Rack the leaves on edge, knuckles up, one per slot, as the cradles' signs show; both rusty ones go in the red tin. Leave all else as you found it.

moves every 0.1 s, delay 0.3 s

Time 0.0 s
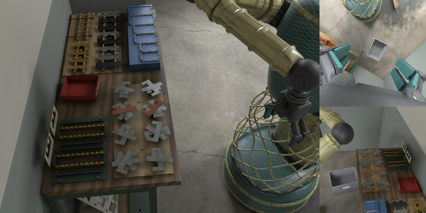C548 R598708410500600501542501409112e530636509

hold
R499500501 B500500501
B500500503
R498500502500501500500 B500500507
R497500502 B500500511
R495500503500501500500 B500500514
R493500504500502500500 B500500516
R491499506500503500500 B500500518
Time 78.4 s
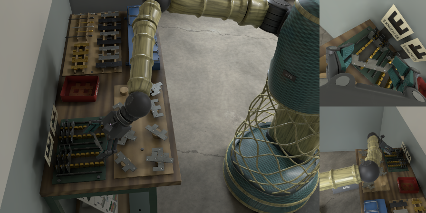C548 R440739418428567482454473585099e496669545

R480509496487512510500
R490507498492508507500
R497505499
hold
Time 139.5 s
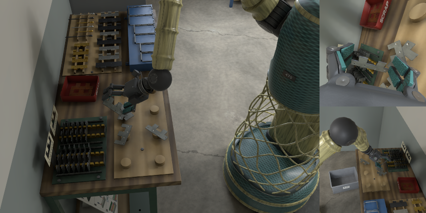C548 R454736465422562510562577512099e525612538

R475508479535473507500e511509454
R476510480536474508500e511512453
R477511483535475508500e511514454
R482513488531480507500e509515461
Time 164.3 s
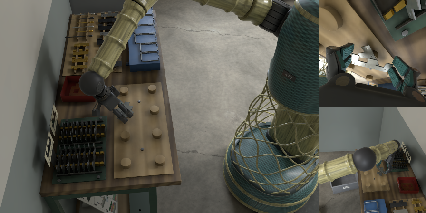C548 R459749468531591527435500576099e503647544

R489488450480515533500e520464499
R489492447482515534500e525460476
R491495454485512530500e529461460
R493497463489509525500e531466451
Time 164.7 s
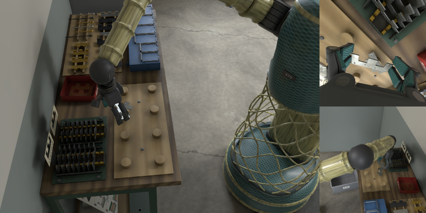C548 R456742458505600504447499585099e508636551

R493498469491508522500e528476450
R492500471493508521500e526484447
R492502472494508521500e523493445
R492504472495508521500e522500443
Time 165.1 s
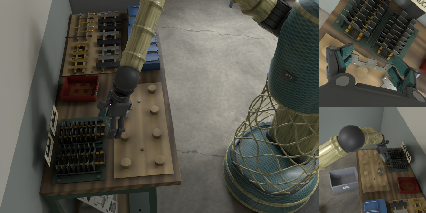C548 R452740439461591486464499593099e519621536

R492503472495508521500e519508444
R490505472495509523500e514518445
R488509474496510525500e510528445
R490510480497508522500e506529454
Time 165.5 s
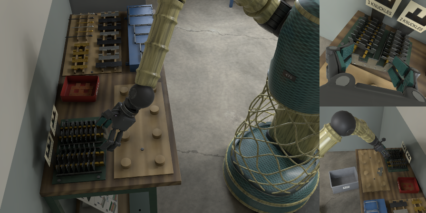C548 R448741427435574484476499597099e529617514

R493508488498505516500
R496503496499502509500
hold
R500500500
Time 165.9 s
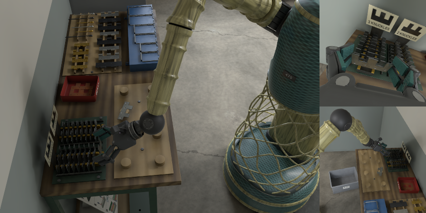C548 R444744416413549491489499599099e533627493

hold
hold
hold
hold
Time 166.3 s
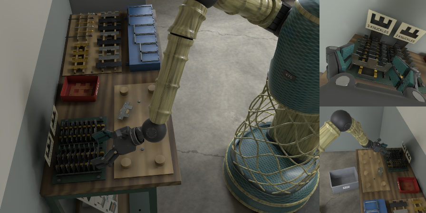C548 R442745415409542492490499600099e534630489

R500500501
hold
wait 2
R501503500499500500500
R501507500
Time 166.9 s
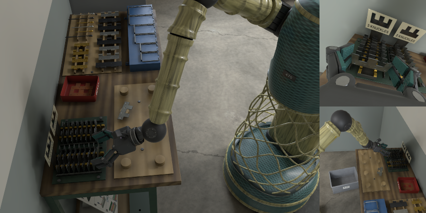C548 R442745416409542492490499600099e534630489

R501511500
R500511499
R500509500
R501507500
hold
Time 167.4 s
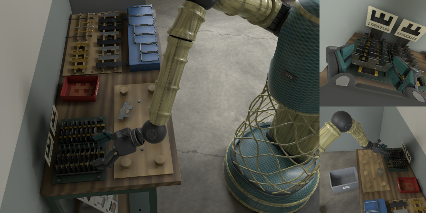C548 R443748416410542491490500600099e533631488

hold
hold
R500500500500500500510
R500500500500500500506
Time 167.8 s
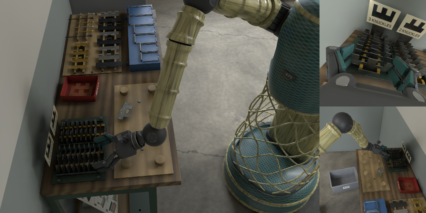C548 R443751416409541491490500600099e533634487

hold
hold
R501499500
R505495501
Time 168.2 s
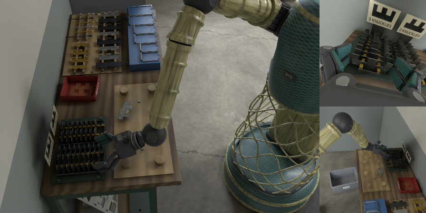C548 R443751416409542491490500600109e533634487

R509489501499501500500e503491505
R510482503497502500500
R510477507492504498500
R512476514480511495500
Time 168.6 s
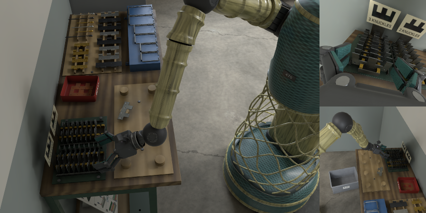C548 R443751416409542491490500600107e533633487

R513476520469519492500e487482541
R513481524464523491500e482487547
R512485526462526490500e481491548
R511489527462527490500e482494547
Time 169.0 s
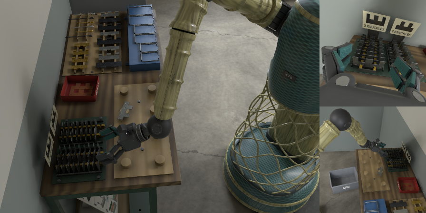C548 R448742419410543492499515599105e534625494

R511491527463528491500e482498546
R511494528464530491500e483501545
R510495528464531491500e484503544
R509497528465532492500e485505543
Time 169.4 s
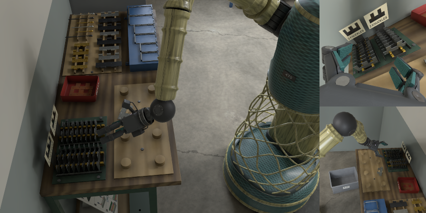C548 R454735430415553498537561570105e526620514

R510499528466533492500e486508542
R509501528468534492500e487510541
R509503528469535492500e488511540
R509504527469536492500e489511538
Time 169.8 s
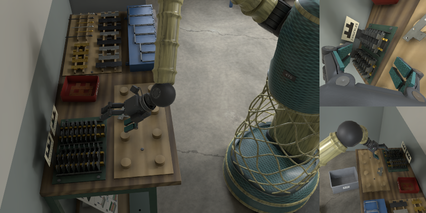C548 R458732442424564503564576507105e519621533

R509506527471537492500e490513537
R508508526472537492500e491514536
R508510525473538492500e491516534
R508513525475540492500e492517531
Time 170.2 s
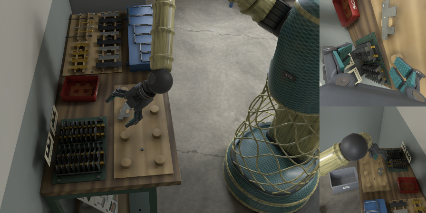C548 R462733453435576507558555440105e514626551

R508517523478539492500e492518527
R506519518483534493500e493517520
R504520513488526494500e494515512
R503519508494515496500e495512505
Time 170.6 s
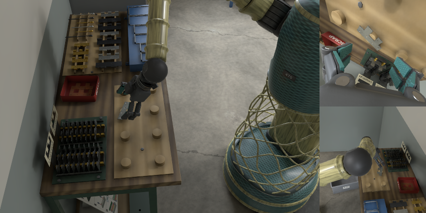C548 R466738465449586508515518403105e510632566

R502514503499505498500e496507499
R501507500
hold
hold
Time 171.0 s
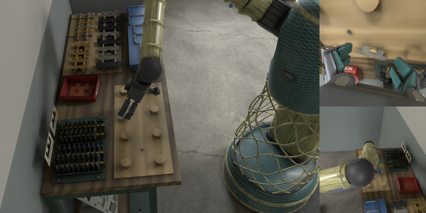C548 R468746471460591509477499403105e507639572

hold
R500504499
R500509499500500499500
R501513499
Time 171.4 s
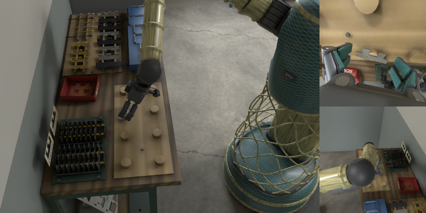C548 R468748471460591510476500403105e507640571

R501515499
R500512500
R500509500
hold
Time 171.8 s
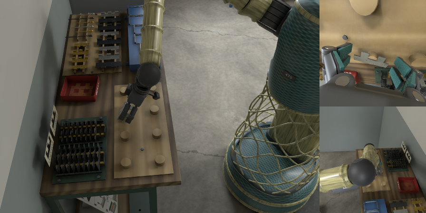C548 R468752471461592510476500403105e506641570

hold
hold
R501500500500499500485
hold
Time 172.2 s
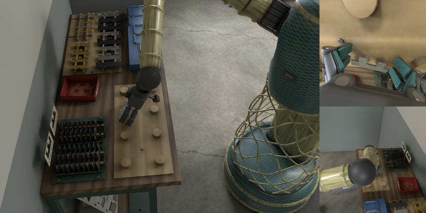C548 R468756471461592510476500403105e505642568

hold
hold
R500499500
R500496500e500501502
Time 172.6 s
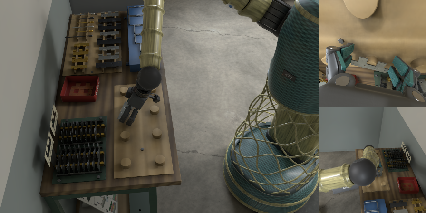C548 R468756471461592509477500403099e505642569

R500491500e501499503
R501485500e503495504
R501480499501499500500e504492504
R500481498504492502500e504491503
R498484497507484504500e504492500
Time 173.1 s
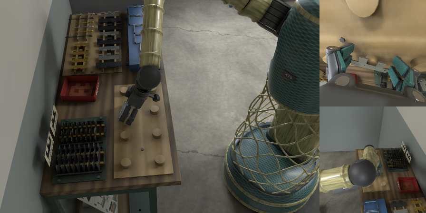C548 R468754471461592509477500403099e505642570

R495487496512474505500
R493486494516467507500
R491486491519463508500e507484488
R490489489522462508500e506486485
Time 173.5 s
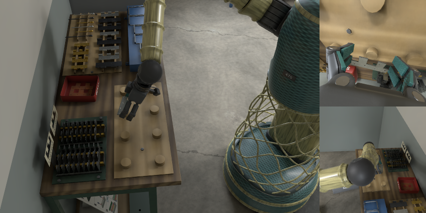C548 R468747470458590509489505401099e507639571

R488491489524463508500e506486481
R487493489525464508500e507486478
R488494488527465508500e508486476
R488495488528466509500e509486474
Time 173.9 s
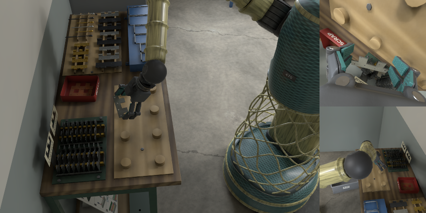C548 R464741467444583507538533414099e510633566

R487496488529467509500e509486472
R486496488530468509500e510486470
R486498488531469509500e511487467
R486499487532470509500e512488465
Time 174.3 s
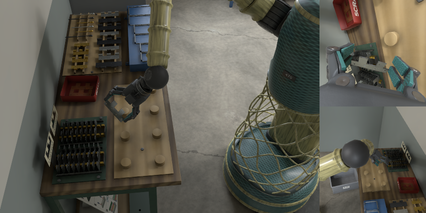C548 R458739462432573505567565463099e513626556

R487500487533472509500e513489463
R487502488534473509500e514491461
R486503489535474509500e515493459
R486504489536474509500e516495457
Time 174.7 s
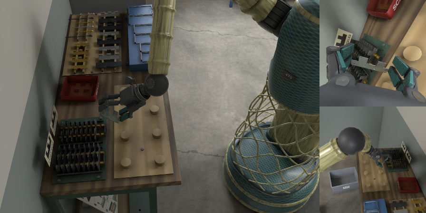C548 R451738457421562501559575528099e518621542

R487506489536475509500e517498455
R487508490536477510500e517501455
R489509493531481509500e514504459
R492509495525486507500e511506467
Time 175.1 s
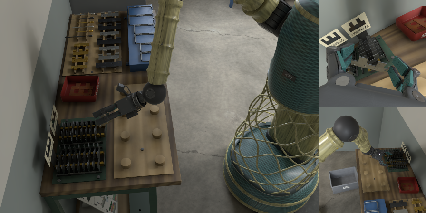C548 R445740452414551497528551581099e525617524

R495507498517491504500
R497505499511495502500
R499502499505498501500
hold
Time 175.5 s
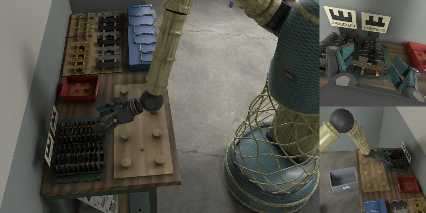C548 R440744449409542493496510599099e531619507

hold
hold
R500502501
R500506501
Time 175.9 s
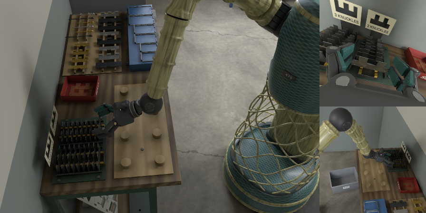C548 R439745448409541492491499600099e532620503

R500510500
R500511500
R501510500
R501507500
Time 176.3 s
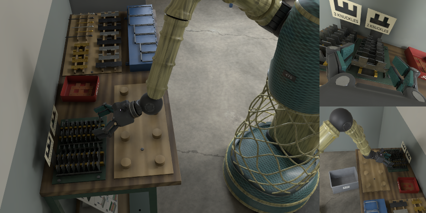C548 R439746448409541492492499600099e532621503

hold
hold
hold
R500500500500499500513
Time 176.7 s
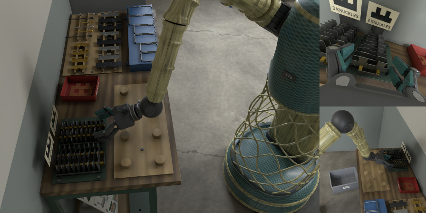C548 R439751449409540493492500600099e530624501

hold
hold
hold
R503497500
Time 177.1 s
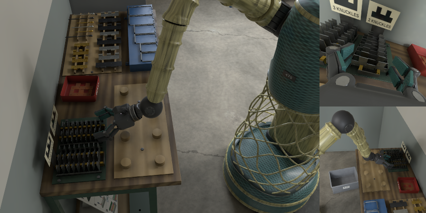C548 R439751448409541492491500600103e530624501

R507493500
R511488500
R513484501e510486503
R518478501e514480505
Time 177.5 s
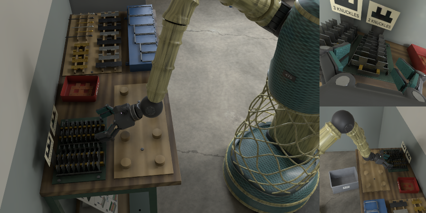C548 R440750449409541492491500600112e530624502

R524472502e519474507
R526469502e522473507
R523472502e521476507
R517480501e517482505
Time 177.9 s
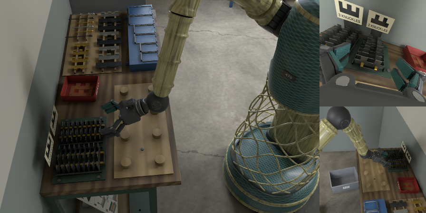C548 R446743449409541492491500600112e535617503

R510487501e511489503
R506493500e506494501
Re502498500
hold
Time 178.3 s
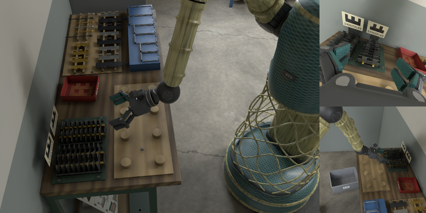C548 R455732450409541492491500600112e543607506

hold
hold
hold
hold
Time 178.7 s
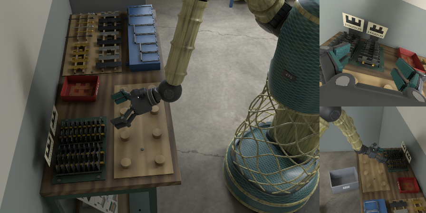C548 R456731450409541492491500600112e545605507

hold
hold
hold
hold
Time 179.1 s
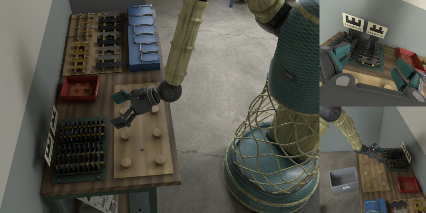C548 R456731450409541492491500600112e545605507

hold
hold
hold
hold
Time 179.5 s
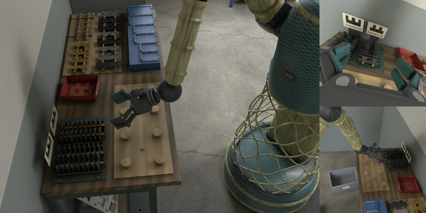C548 R456731450409541492491500600112e545605507

hold
hold
hold
hold
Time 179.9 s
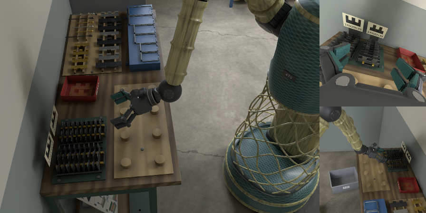C548 R456731450409541492491500600112e545605507

done
